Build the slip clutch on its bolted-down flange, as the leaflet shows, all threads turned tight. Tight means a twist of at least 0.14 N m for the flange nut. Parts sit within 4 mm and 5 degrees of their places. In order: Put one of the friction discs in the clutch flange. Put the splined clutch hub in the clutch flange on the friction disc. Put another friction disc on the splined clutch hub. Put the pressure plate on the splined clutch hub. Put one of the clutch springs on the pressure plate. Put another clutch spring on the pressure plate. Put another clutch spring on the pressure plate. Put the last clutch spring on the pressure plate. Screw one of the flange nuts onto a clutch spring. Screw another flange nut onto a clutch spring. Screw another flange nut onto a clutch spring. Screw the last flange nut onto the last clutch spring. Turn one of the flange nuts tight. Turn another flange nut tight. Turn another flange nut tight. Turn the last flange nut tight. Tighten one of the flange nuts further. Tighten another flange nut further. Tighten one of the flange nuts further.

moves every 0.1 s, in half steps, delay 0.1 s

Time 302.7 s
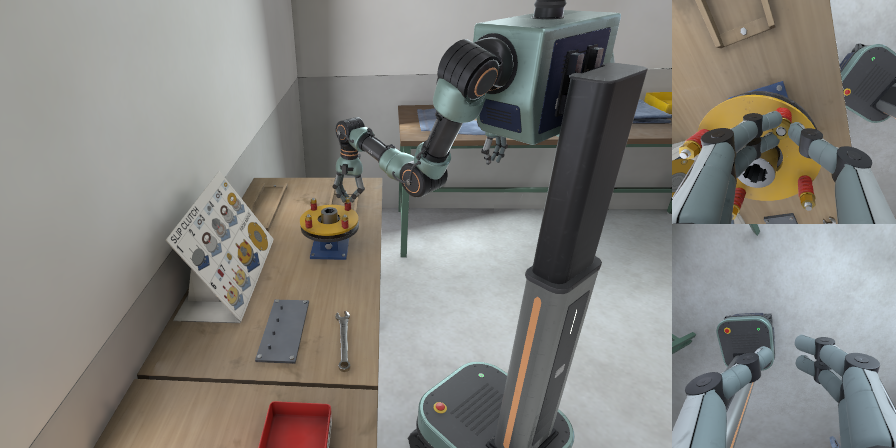C530 R631662642500600500580500561022t500480645i512519646m488519647e690623591 L500671596495600503585506448006t500512645i512490646m488488646e549625530

L499500493500622500500
L498500495500618500500
L498500495498622499500
L497500496499620497500
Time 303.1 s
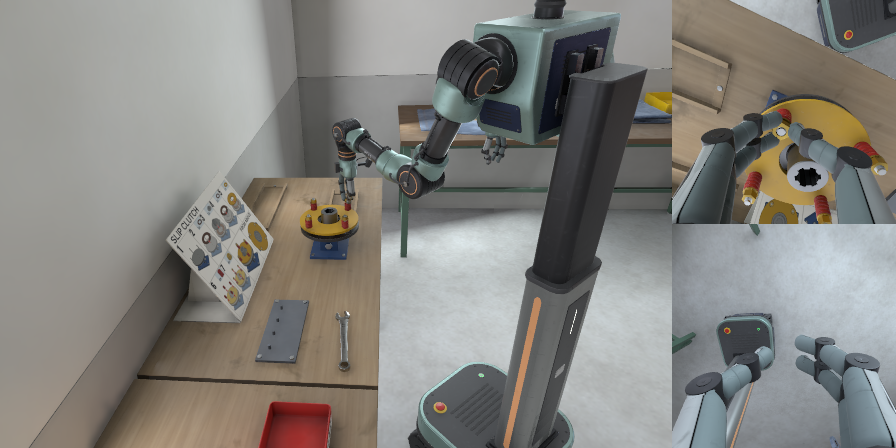C530 R631662642500600500580500561022t500480645i512519646m488519647e690623591 L499671595499600506514506401006t500512645i512490646m488488646e547625528

L497500496499620497500
L497500496500618500500
L499500497500620500500
L498500499500618500500
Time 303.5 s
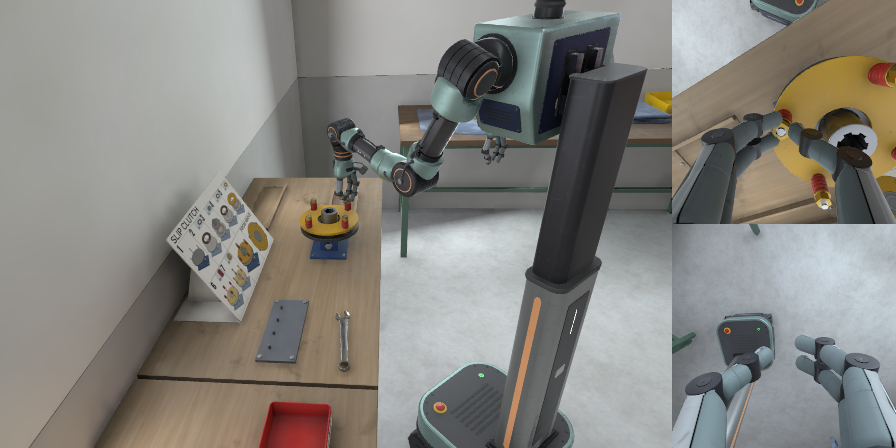C530 R631662642500600500580500561022t500480645i512519646m488519647e690623591 L498671595505600505433507426006t500512645i512490646m488488646e543624528

L498500499500616500500
L501500498500616500500
L501500498500614500500
L503500499500616500500
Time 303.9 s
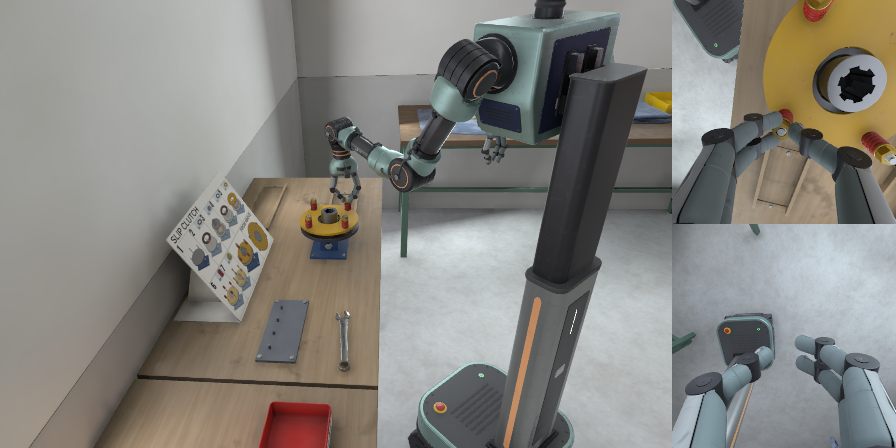C530 R631662642500600500580500561022t500480645i512519646m488519647e690623591 L498672596507600500400507501005t500512645i512490646m488489646e542622531

L503498499500616500500
L503498499501598498500
L502498496500554500500
L502498496502518501500
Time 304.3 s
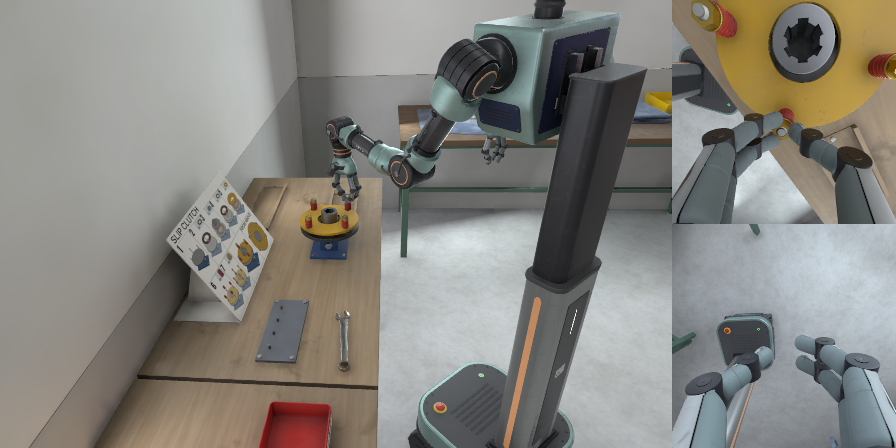C530 R631662642500600500580500561022t500480645i512519646m488519647e690623591 L498672596505600495427507568005t500512645i512491646m488489646e542621534

hold
hold
L500498496500498500500i500513494
L502498496500496500500t500492496i500505497m500505497
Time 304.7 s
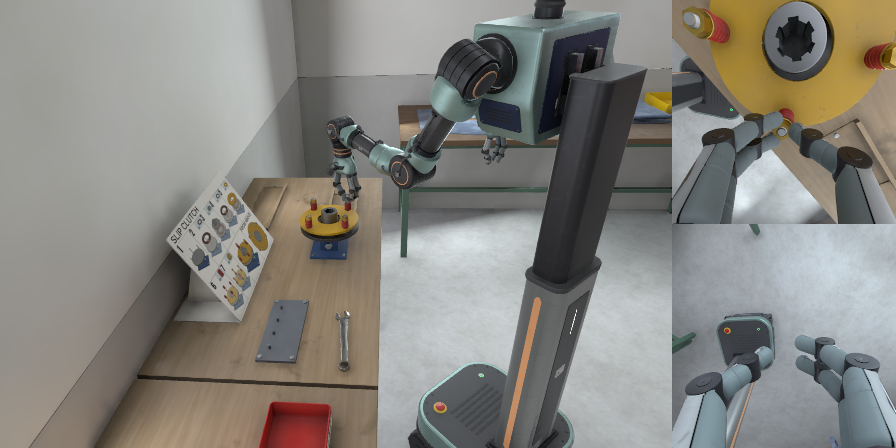C530 R631662642500600500580500561022t500480645i512519646m488519647e690623591 L498672596505600496429506571005t500513645i512491646m488489646e542621534

L500498496500492500500t500502500i500495500m500496500
L500498496500488500500t500507501i500490501m500492501
L500498496500472500500t500508501i500489501m500492501
L500498496500450500500t500507501i500491501m500493501
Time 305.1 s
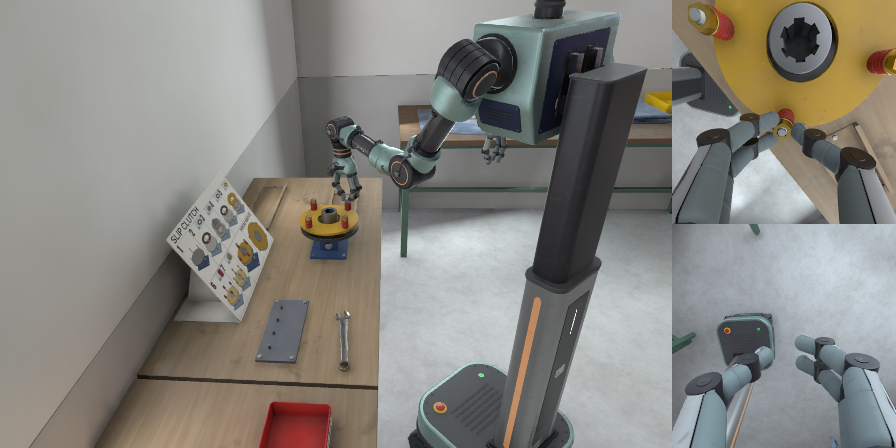C530 R631662642500600500580500561022t500480645i512519646m488519647e690623591 L498672596505600495425507566015t500517645i512485647m488484646e542621534

L500498496501422503500t500503500i500497500m500497500
L498498495501400503500
L498498495500390500500t500499500m500501500
L500498496500388500500i500501500
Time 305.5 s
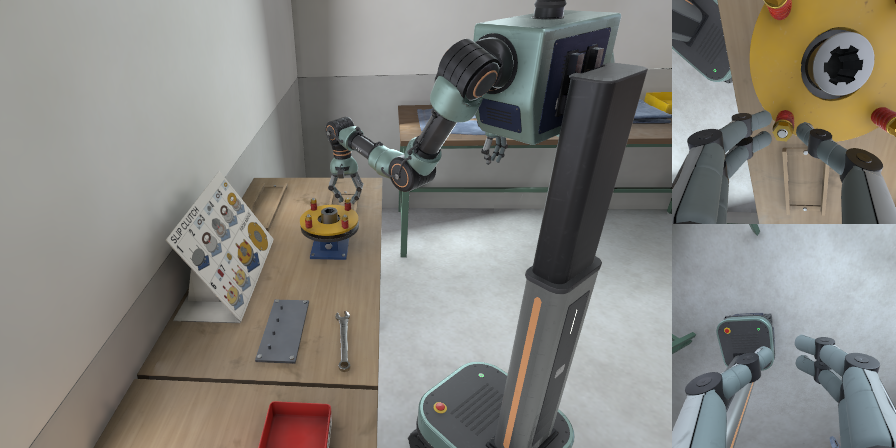C530 R631662642500600500580500561022t500480645i512519646m488519647e690623591 L498672595506600499401506510024t500521646i512480647m488480647e542622532

L502498496499388502500
L503498495499384502500
L505498496500386500500
L505500496500384500500
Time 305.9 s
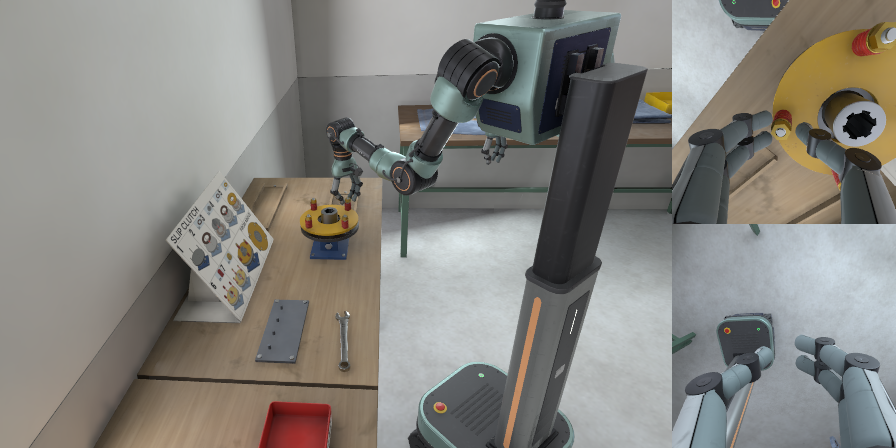C530 R631662642500600500580500561022t500480645i512519646m488519647e690623591 L498671595505600503426506433022t500520646i512481647m488481647e543623530

L504498497499384502500
L504498497499386502500
L504498497499388502500
L504498497500386500500
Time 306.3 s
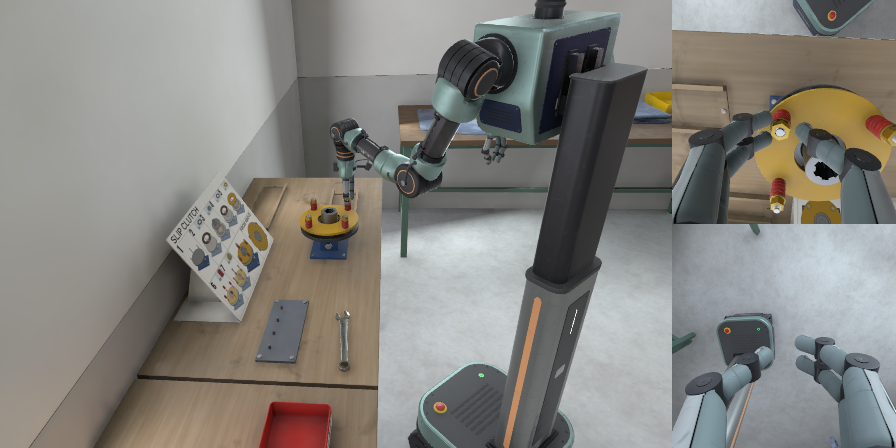C530 R631662642500600500580500561022t500480645i512519646m488519647e690623591 L499672595500600505500505400022t500520646i512481647m488481647e546625528

L503498499501384503500
L504498502499384502500
L504498502500386500500
L502498501499386502500
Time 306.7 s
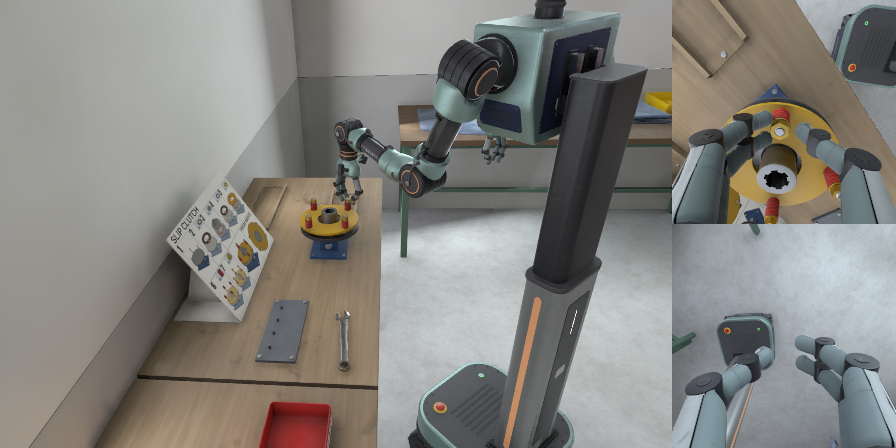C530 R631662642500600500580500561022t500480645i512519646m488519647e690623591 L500672595496600503575505434022t500520646i512481647m488481647e548625529

L500498500499388502500
L500498500501386503500
L500498500501386503500
L500498500500386500500
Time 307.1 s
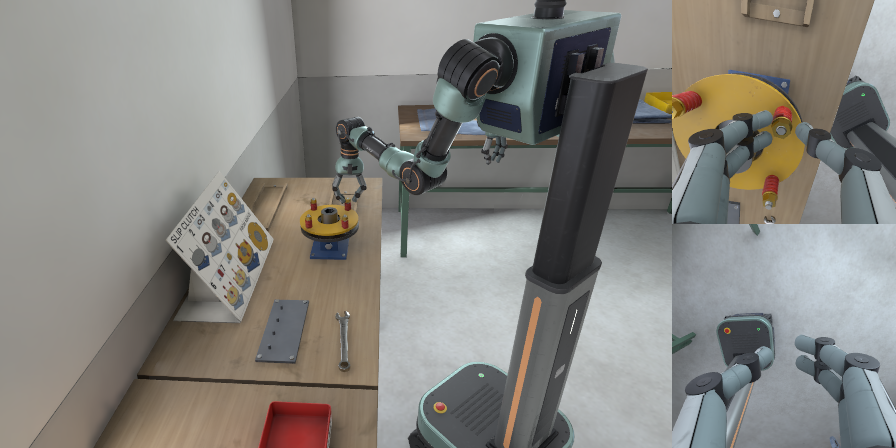C530 R631662642500600500580500561022t500480645i512519646m488519647e690623591 L500672596494600499599506511022t500520646i512481647m488481647e549624531

L499498502500386500500
L497498501499386502500
L496500498499386502500
L496498498499394502500
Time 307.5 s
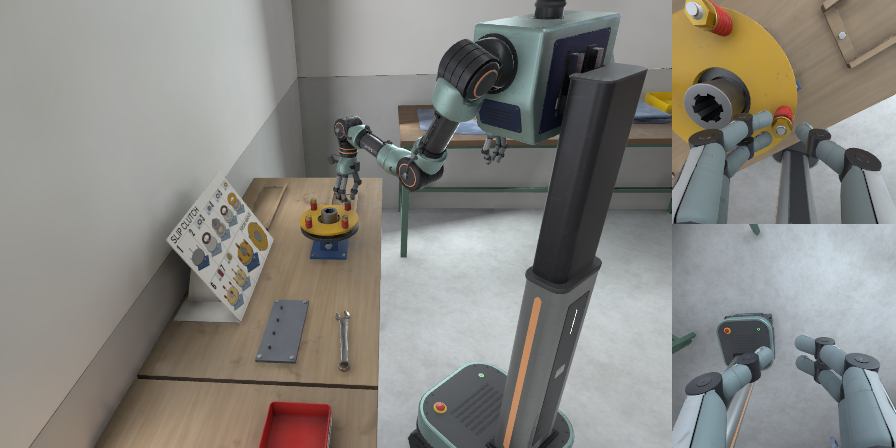C530 R631662642500600500580500561022t500480645i512519646m488519647e690623591 L499672596497600494559506581022t500520646i512481647m488481647e547623534

L499498497500430500500
hold
hold
hold
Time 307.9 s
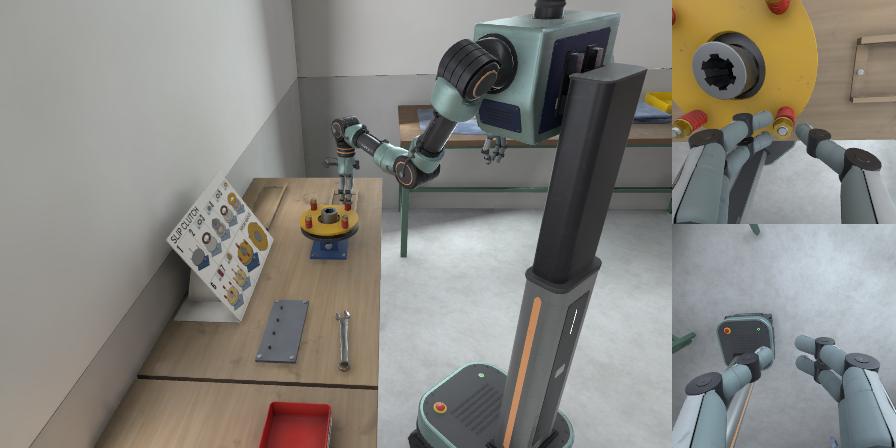C530 R631662642500600500580500561022t500480645i512519646m488519647e690623591 L499672596499600493522507597022t500520646i512481647m488481647e545622535

Lt500494500i500506500m500506500
L498500499502502501500
Lt500494500i500506500m500506500
Li500506500m500506500
L502498496500504500500t500500499i500506500m500501500
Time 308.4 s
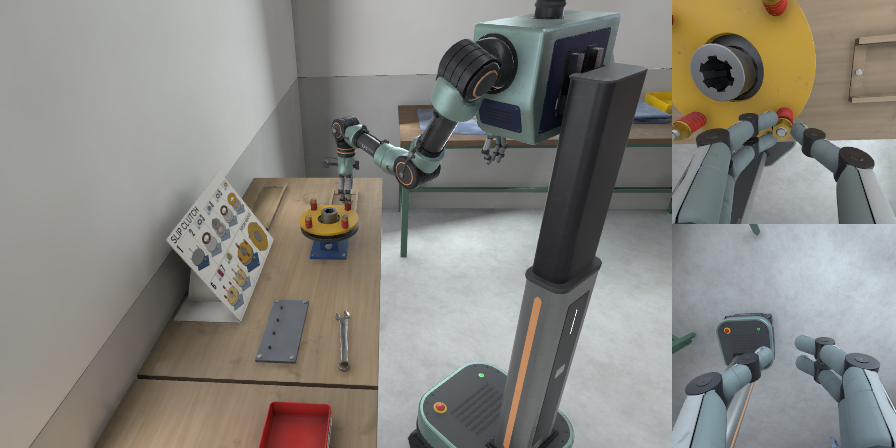C530 R632662642500600500580500561022t500480645i512519646m488519647e690623591 L499672597499600494522506597012t500515646i512486647m488486647e545622535

L502498496500510500500i500507499
L501500498500516500500t500492497i500505498m500506498
L501500498500524500500i500503498
L504498497500540500500
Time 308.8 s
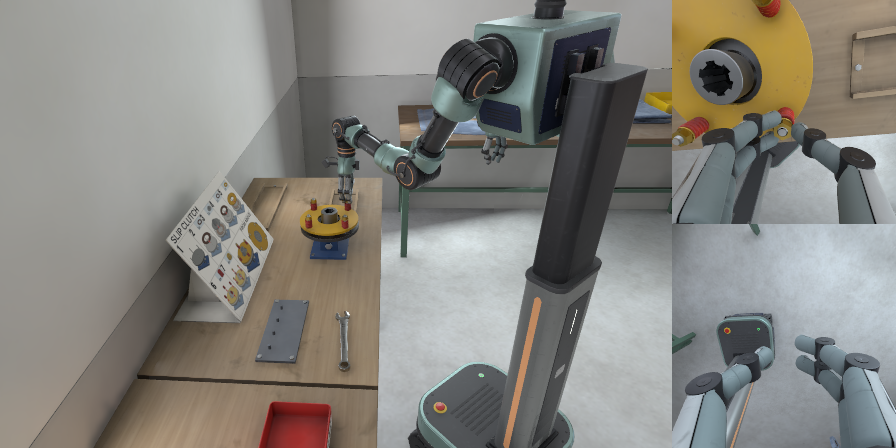C530 R631662642500600500580500561022t500480645i512519646m488519647e690623591 L499672596498600494531506595009t500514645i512489647m488488647e546622535

L502500496500560500500i500504498m500505498
L503500495501586498500
L503500495501606498500t500493498i500505498m500506498
L503500495501614498500t500492497i500506497m500507497
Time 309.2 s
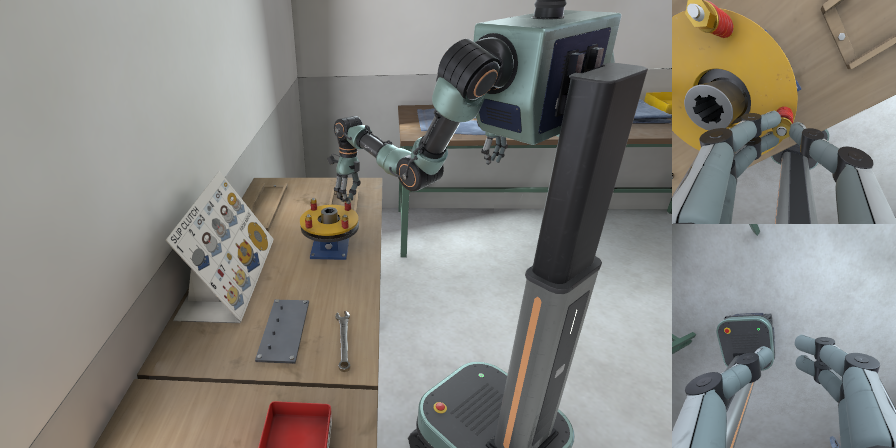C530 R632662642500600500580500561022t500480645i512519646m488519647e690623591 L499672596496600496573506568008t500513645i512489647m488488647e547623534

L503500495500616500500
L501500494500616500500t500491496i500507497m500508497
L501500494501616498500t500490496i500507497m500508497
L499500493501616498500i500508497m500509496
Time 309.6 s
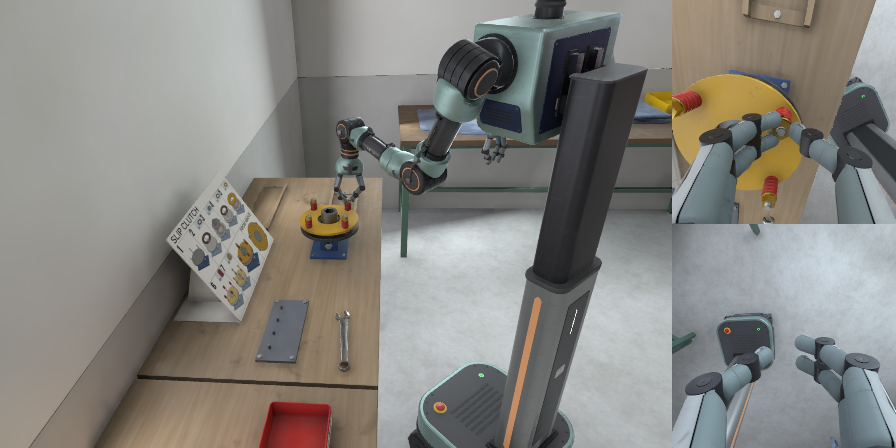C530 R632662642500600500580500561022t500480645i512519646m488519647e690623591 L500672596494600501599506490007t500513645i512489646m488488647e549624532

L499500493500614500500t500489495m500510496
L498500495500616500500
L498500495499618497500t500487495i500510497m500511496
L498500495499616497500
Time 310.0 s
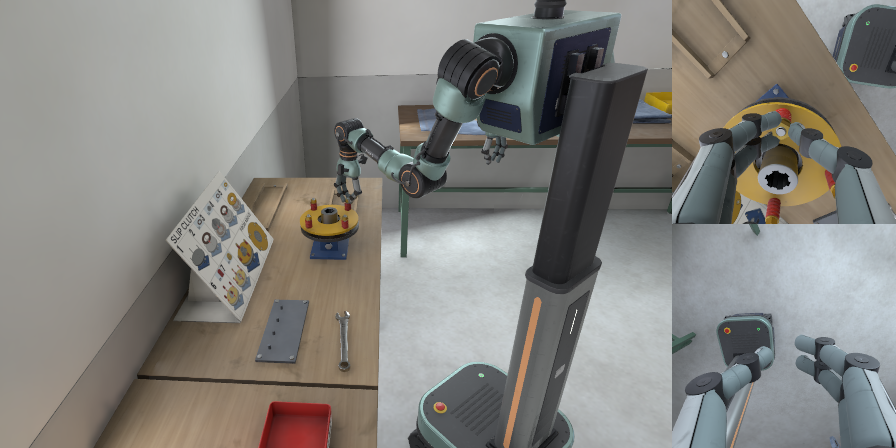C530 R631662642500600500580500561022t500480645i512519646m488519647e690623591 L499672595496600505559506420006t500512645i512489646m488489646e548625529

L497500496500618500500t500486493i500511495m500512495
L497500496500614500500t500485493i500512495m500512495
L496500498500616500500t500484492i500513494m500513494
L496500498499616497500
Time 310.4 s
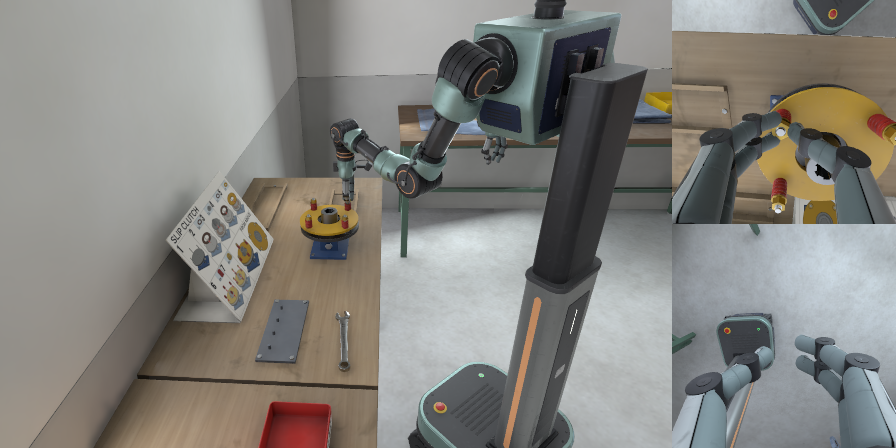C530 R631662642500600500580500561022t500480645i512519646m488519647e690623591 L499672595501600506478506403005t500512645i512489646m488489646e546625528

L498500499498614499500t500483491i500514494m500514494
L498500499500614500500
L500500500500616500500
L500500500500614500500
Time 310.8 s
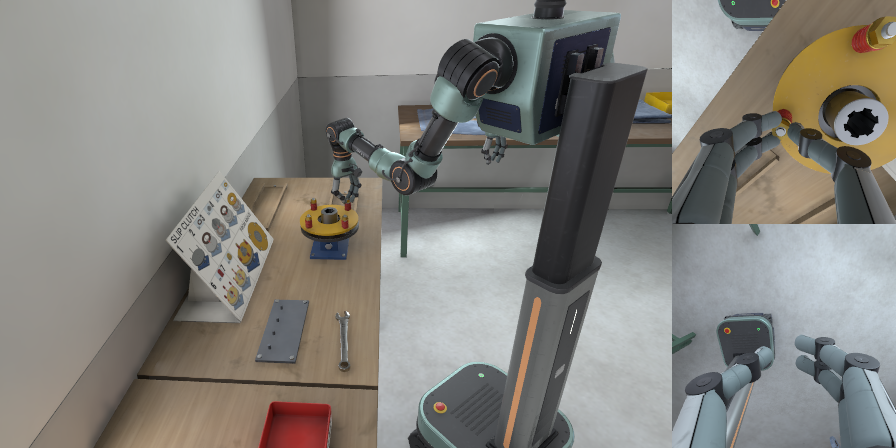C530 R631662642500600500580500561022t500480645i512519646m488519647e690623591 L498672595506600503413506451005t500512645i512489646m488489646e543623530

L500500500500618500500
L503500499501616498500
L503498499500614500500
L503498499500612500500
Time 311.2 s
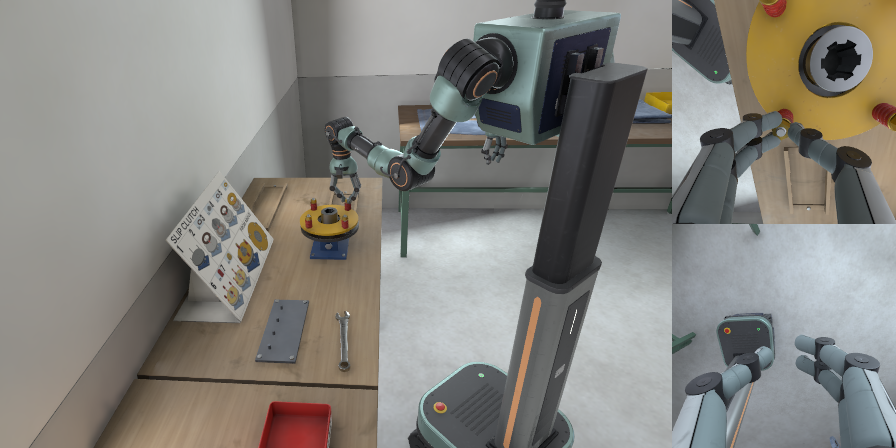C530 R631662642500600500580500561022t500480645i512519646m488519647e690623591 L498672596506600498406507534005t500512645i512490646m488489646e541622532

L502498496500572500500
L502498496500528500500
hold
hold
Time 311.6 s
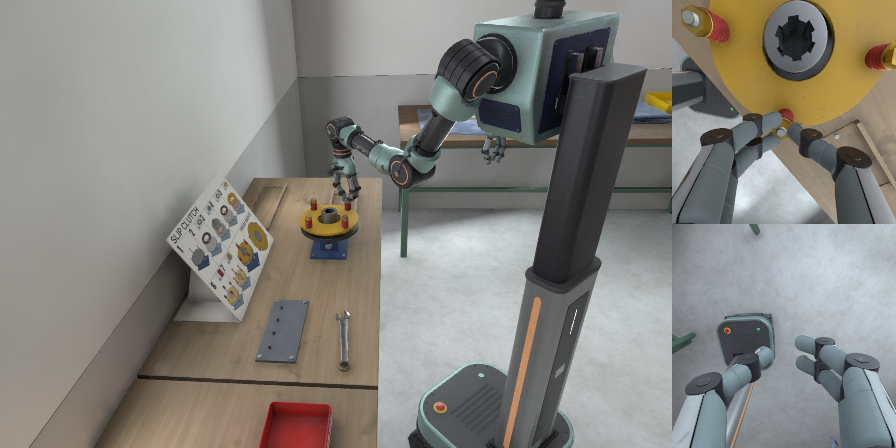C530 R631662642500600500580500561022t500480645i512519646m488519647e690623591 L498672596505600495429507570005t500512645i512490646m488490646e542621534

Lt500483492
L500498496502496501500t500488494i500509496m500509496
L500498496502492501500t500499499i500499499m500500499
L500498496500488500500t500507500i500492500m500493500
L500498496500472500500t500508501i500490501m500491501
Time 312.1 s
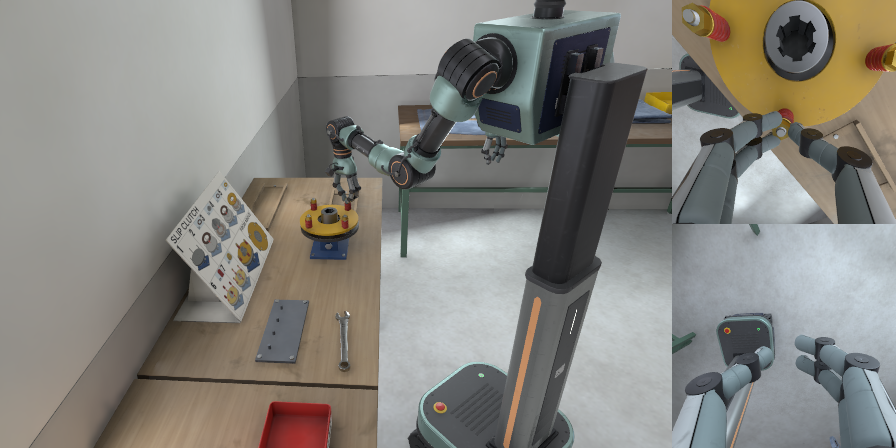C530 R631662642500600500580500561022t500480645i512519646m488519647e690623591 L498672596505600496428506569006t500513645i512490646m488489646e542621534

L500498496499452502500t500508501i500491501m500491501
L498498495499422502500t500504500i500495500
L498498495501398503500t500501500i500499500m500498500
L498498495501390503500m500501500
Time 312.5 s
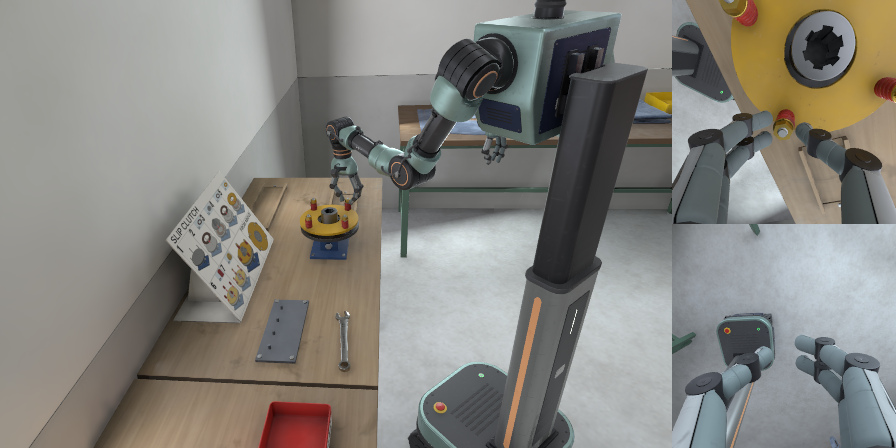C530 R632662642500600500580500561022t500480645i512519646m488519647e690623591 L498672596506600497408507539024t500521646i512480647m488480647e542621533

L502498496500384500500
L503498495500384500500
L503498495500386500500
L503498495499386502500
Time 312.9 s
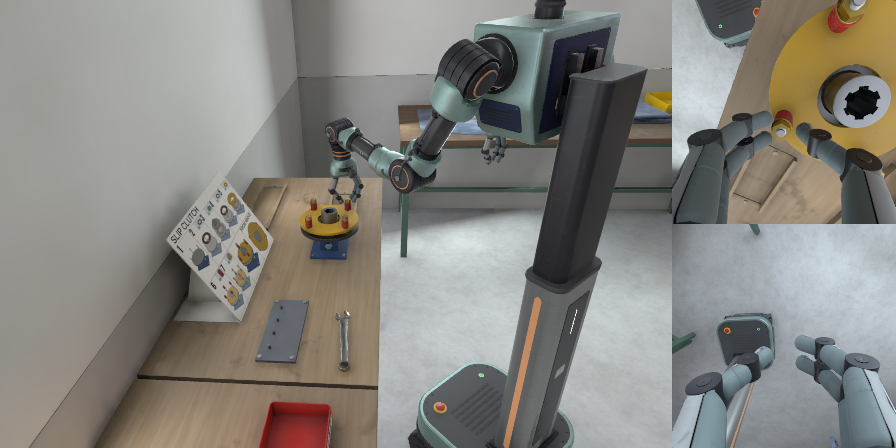C530 R631662642500600500580500561022t500480645i512519646m488519647e690623591 L498672595506600502409506459023t500521645i512480647m488481647e542623530

L503498495499382502500
L504500497499384502500
L504498500500384500500
L505498498500386500500
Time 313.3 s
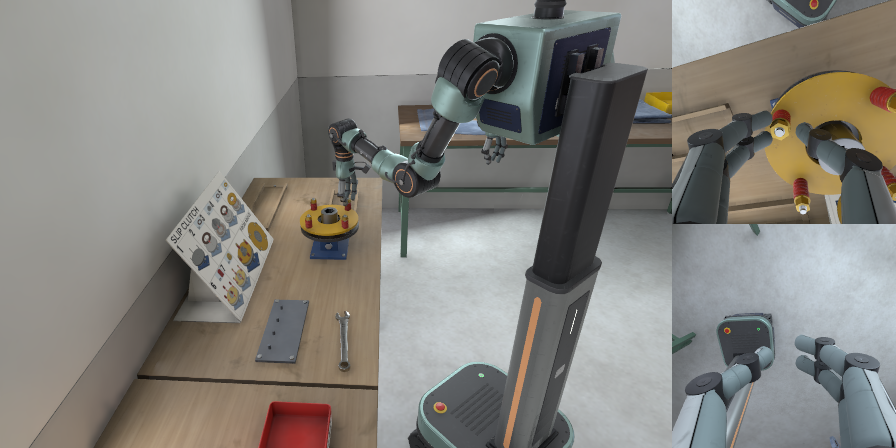C530 R631662642500600500580500561022t500480645i512519646m488519647e690623591 L499672595502600505470505405023t500521645i512480647m488481647e545625528

L504498497499384502500
L503498499499384502500
L504498502501386503500
L504498502501386503500
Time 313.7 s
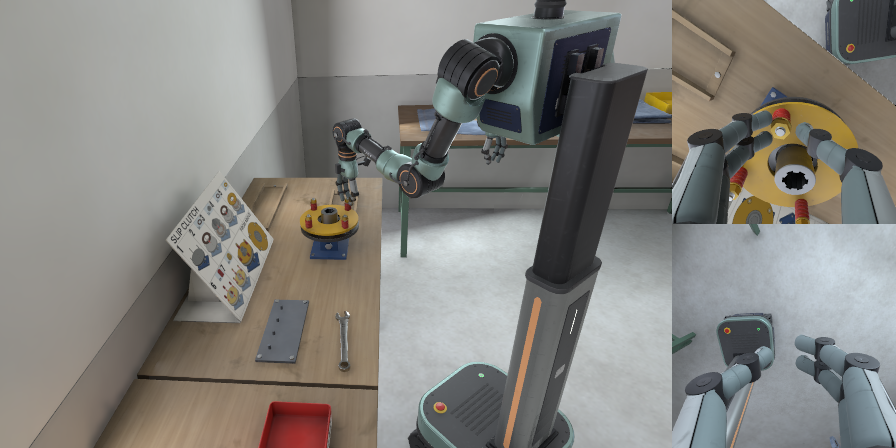C530 R631662642500600500580500561022t500480645i512519646m488519647e690623591 L499672595497600504552505415023t500521645i512480647m488481647e548625529

L502498501499384502500
L500498500500384500500
L500498500500386500500
L500498500499384502500
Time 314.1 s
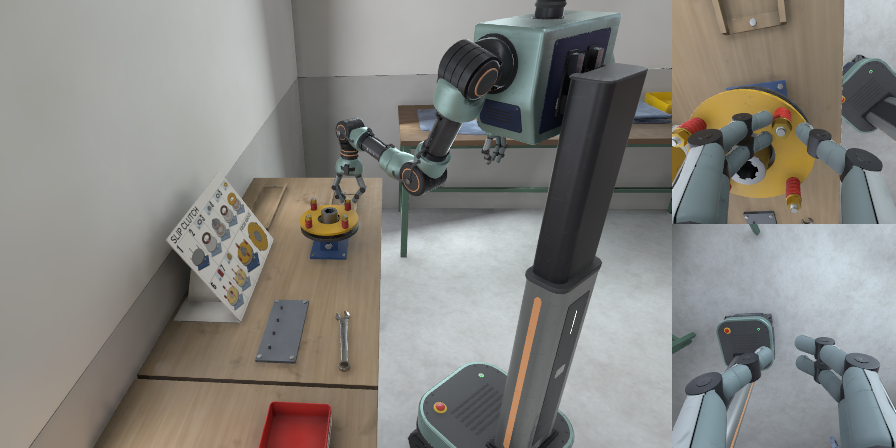C530 R632662642500600500580500561022t500480645i512519646m488519647e690623591 L500672596494600501598506481023t500521645i512480647m488481647e549624531

L500498500499386502500
L499498502501386503500
L498498499501386503500
L496498498500384500500
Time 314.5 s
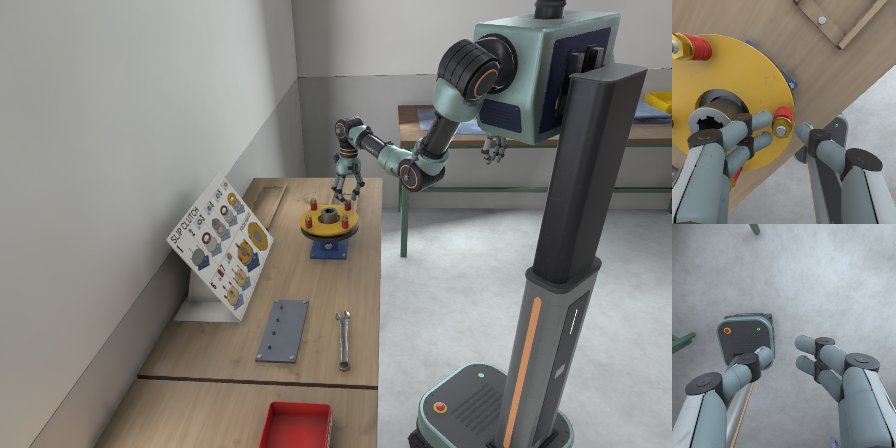C530 R631662642500600500580500561022t500480645i512519646m488519647e690623591 L499672596495600496579506560023t500521645i512480647m488481647e548623534

L496498498500394500500
L498498499500432500500
L499500497500474500500
hold
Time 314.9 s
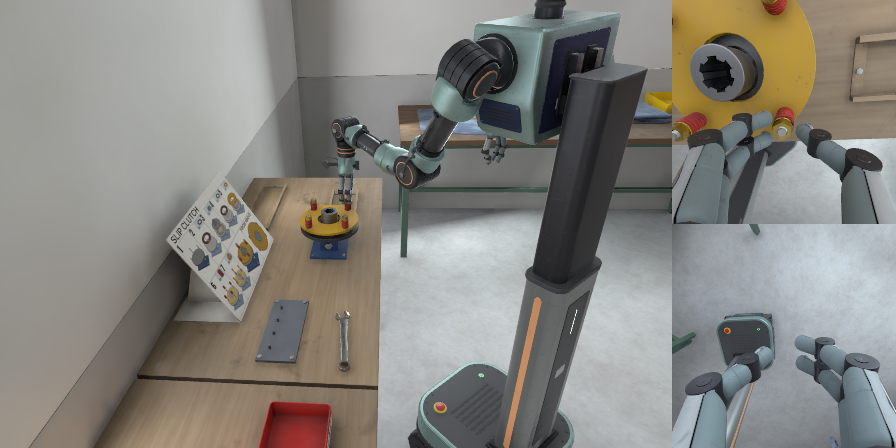C530 R631662642500600500580500561022t500480645i512519646m488519647e690623591 L499672596499600494521506598023t500521645i512480647m488481647e545622535

hold
Lt500496500i500504500m500505500
Lt500495500i500505500m500506500
L501498498500498500500t500495500i500505500m500506500
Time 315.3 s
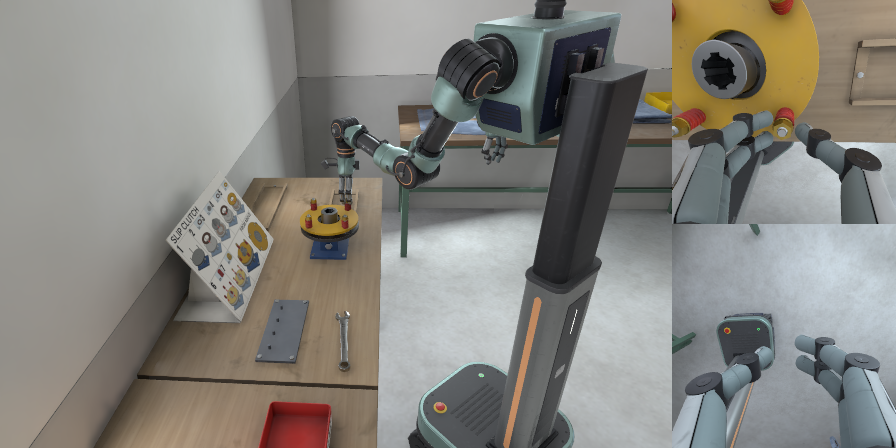C530 R632662642500600500580500561022t500480645i512519646m488519647e690623591 L499672596499600494519506598019t500519645i512482647m488483647e545622535

L501498498500500500500t500495500i500505500m500506500
L501498498500504500500t500499500i500505500m500506500
L502498496500510500500t500501500i500505500m500501499
L502498496500516500500i500505500
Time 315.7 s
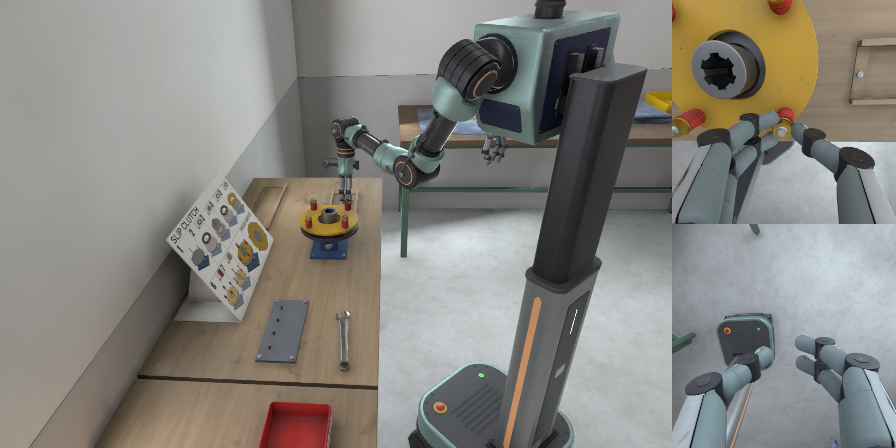C530 R632662642500600500580500561022t500480645i512519646m488519647e690623591 L499672596499600493520506598011t500516646i512487647m488488648e545622535

L501500498502524501500t500495498i500503499m500505498
L501500498502540501500t500489496i500506497m500509497
L502500496500560500500i500506497
L502500496500586500500t500490497i500508497m500510497
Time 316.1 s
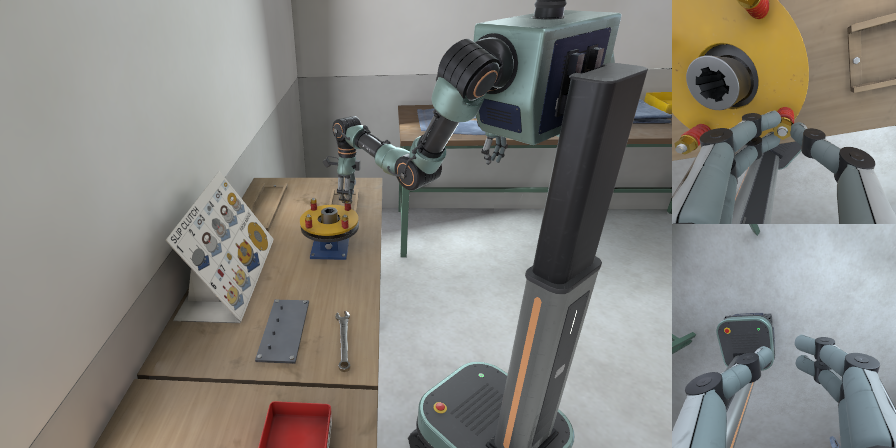C530 R631662642500600500580500561022t500480645i512519646m488519647e690623591 L499672596497600495542506590008t500514645i512489647m488489646e546622535

L502498496501606498500t500488495i500509496m500511496
L503500495501614498500t500487495i500510496
L503500495501616498500t500485493i500512494m500513494
L503500495501616498500t500483492i500513494m500514494
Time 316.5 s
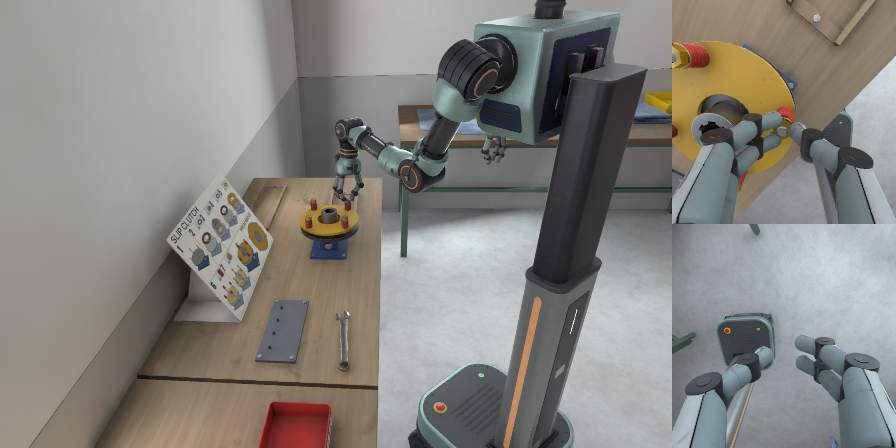C530 R631662642500600500580500561022t500480645i512519646m488519647e690623591 L499672596494600498593506535006t500513645i512489646m488491646e548623533

L501500494501616498500
L501500494501620498500
L501500494501616498500
L501500494501616498500
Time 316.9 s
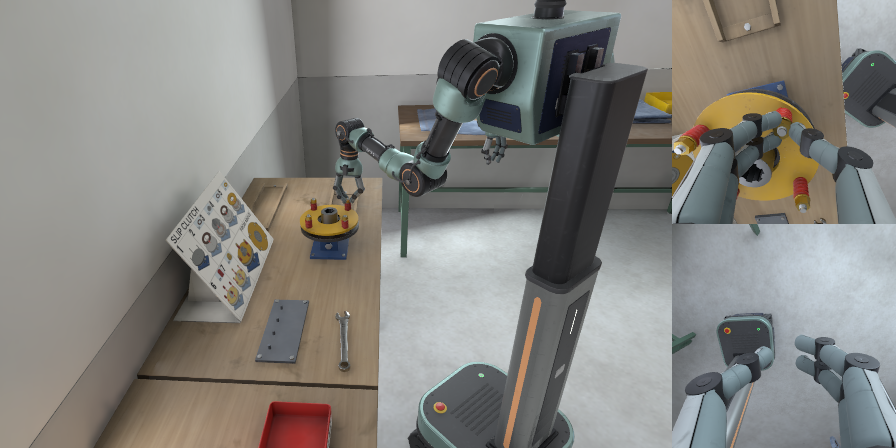C530 R631662642500600500580500561022t500480645i512519646m488519647e690623591 L499672596495600503588506453006t500513645i512490646m488490646e549625530

L499500493501616498500
L498500495499616497500
L498500495498616499500
L498500495498618499500
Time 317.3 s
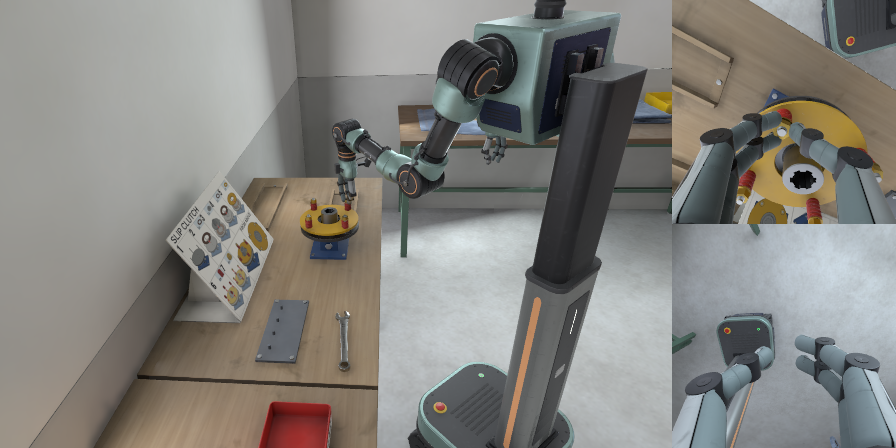C530 R631662642500600500580500561022t500480645i512519646m488519647e690623591 L499672595499600506522506403006t500513645i512490646m488490646e547625528

L498500495499618497500
L497500496499616497500
L497500496499616497500
L499500497499616497500
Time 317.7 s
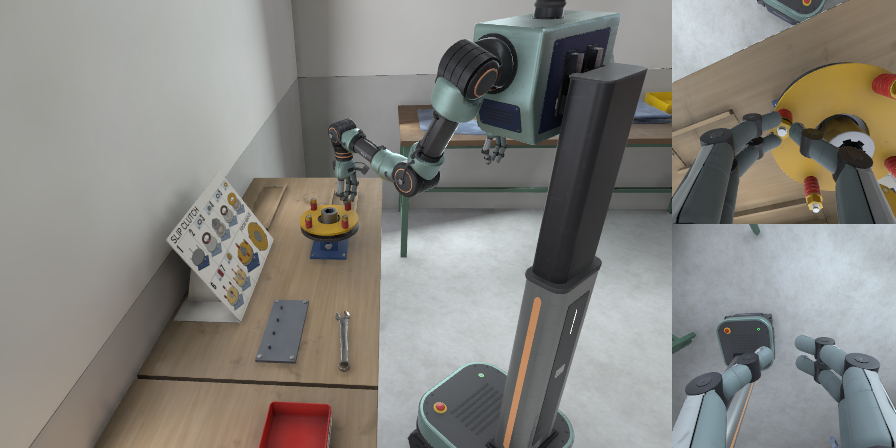C530 R631662642500600500580500561022t500480645i512519646m488519647e690623591 L498672595504600505441506419006t500513645i512490646m488490646e544624528

L499500497500616500500
L499500497500618500500
L499500497498616499500
L499500497498616499500
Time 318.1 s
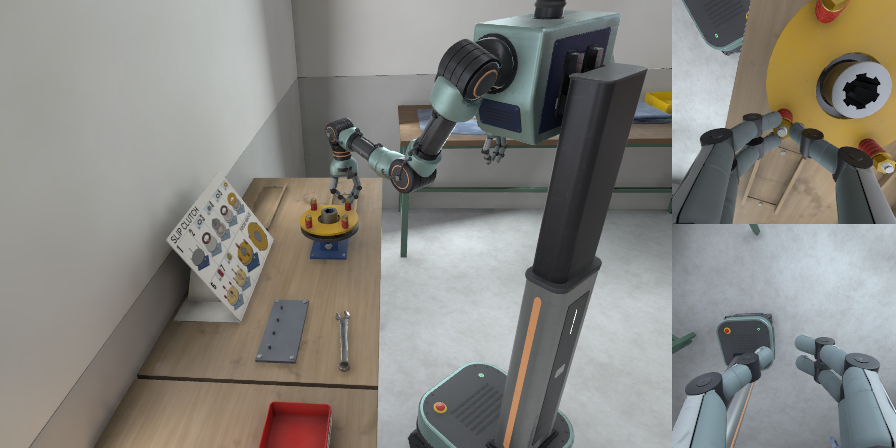C530 R632662642500600500580500561022t500480645i512519646m488519647e690623591 L498672596506600501401506492006t500513645i512490646m488491646e542623531

L501500498500616500500
L501500498500612500500i500512495m500515493
L499498497500574500500
hold
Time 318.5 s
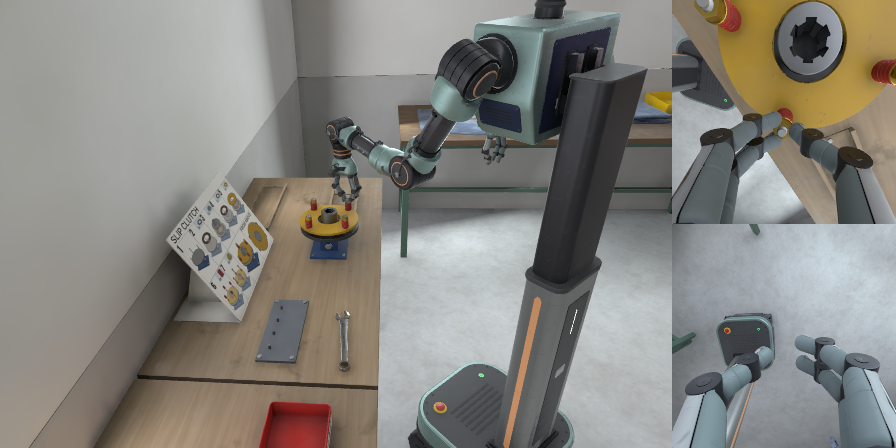C530 R632662642500600500580500561022t500480645i512519646m488519647e690623591 L498672596505600496425506566006t500513645i512490646m488491646e542621534

L499498497499506502500
hold
hold
hold
L498498495500498500500t500487494i500509496m500512495
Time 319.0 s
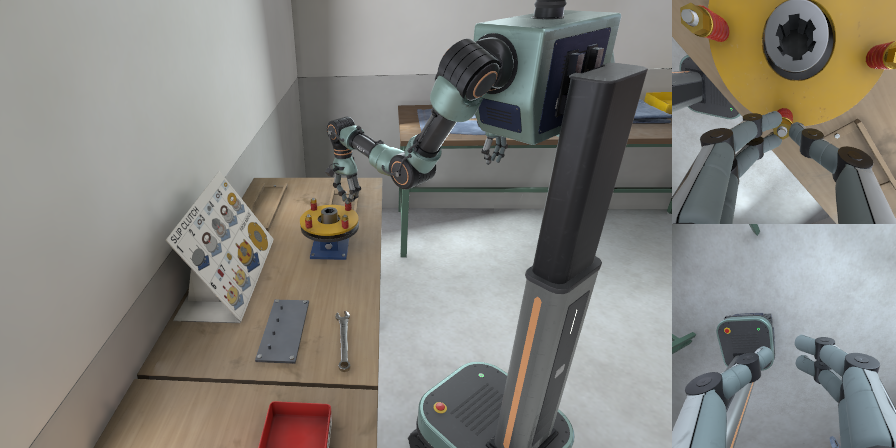C530 R632662642500600500580500561022t500480645i512519646m488519647e690623591 L499672596505600496429506570006t500513645i512490646m488491646e542621534

L498498495500496500500t500495498i500504499m500505498
L500498496499494502500t500501500i500499500m500499500
L500500496499490502500t500502500i500498500m500498500
L498500495500474500500t500503500i500496500m500496500
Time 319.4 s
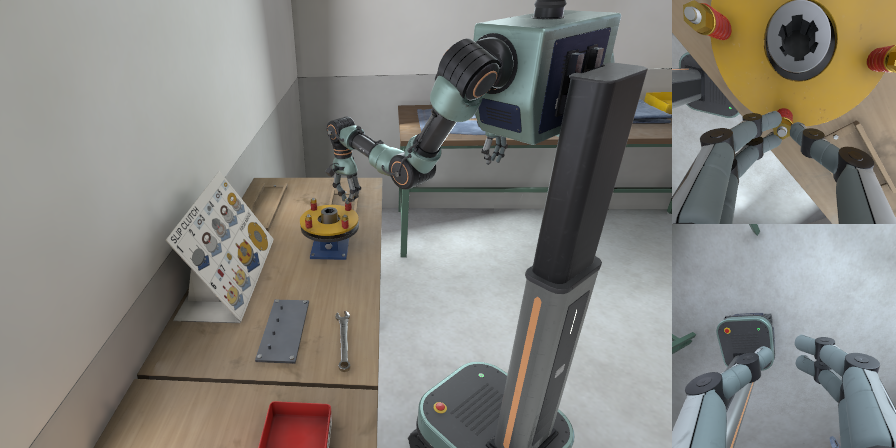C530 R632662642500600500580500561022t500480645i512519646m488519647e690623591 L498672596505600496427506568008t500515645i512489646m488490646e542621534

L498500495500452500500t500504500i500495500m500495500
L498500495499422502500t500506500i500492500m500491500
L498498495499396502500i500494500m500490500
L498498495500388500500t500502500
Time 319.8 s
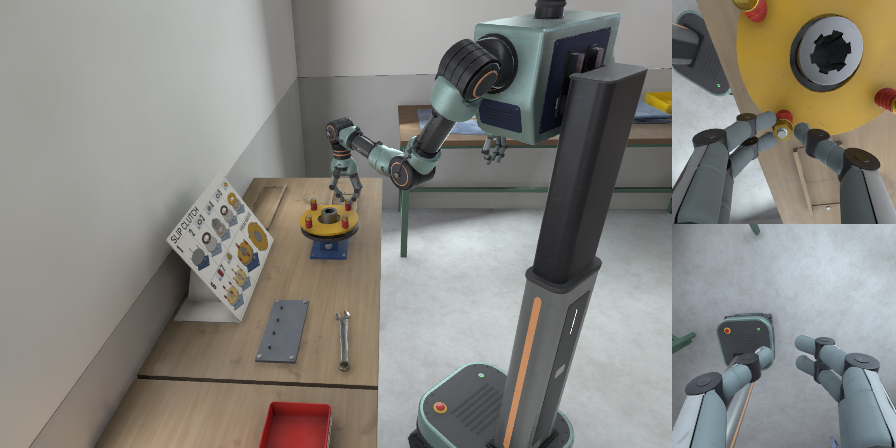C530 R632662642500600500580500561022t500480645i512519646m488519647e690623591 L498672596506600497405506530019t500520645i512483646m488484646e542622533

L500498496502384501500i500499500m500498500
L503498495499386502500
L505498494499384502500
L505498496499384502500
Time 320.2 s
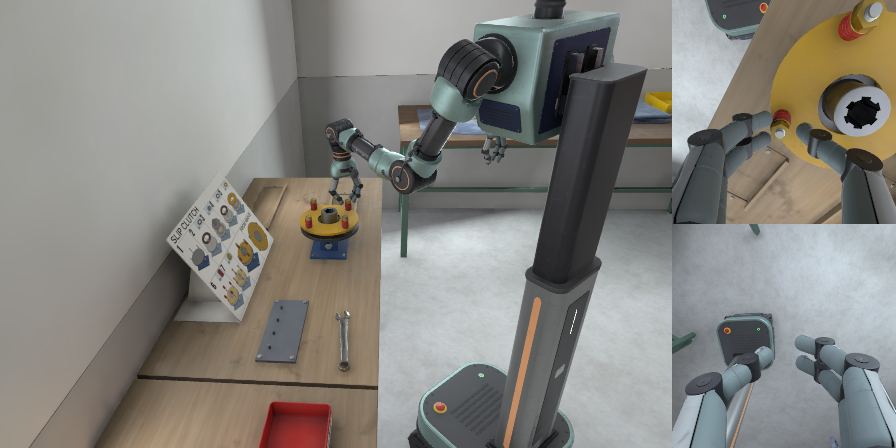C530 R631662642500600500580500561022t500480645i512519646m488519647e690623591 L498672595505600502414506449023t500521645i512481646m488480646e542623530

L504498497500382500500
L504498497502386501500
L504498497499384502500
L504498497499384502500
